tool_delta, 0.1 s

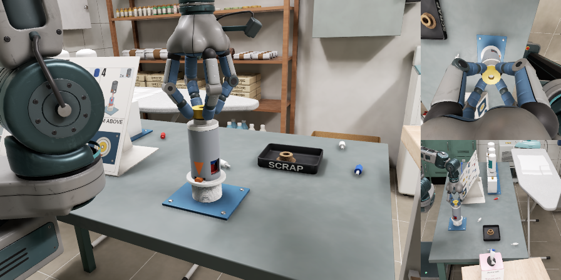R -21 139 573, 0 100 0, -93 0 -37, 32, tips 0 -25 157, 26 0 158, 0 26 158, -25 0 157. Base. Camera 328, -2 33 94, 100 5 0

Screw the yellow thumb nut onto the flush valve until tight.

R500500500500500559485t500522488i463500477m500464478r533500479 B500500500
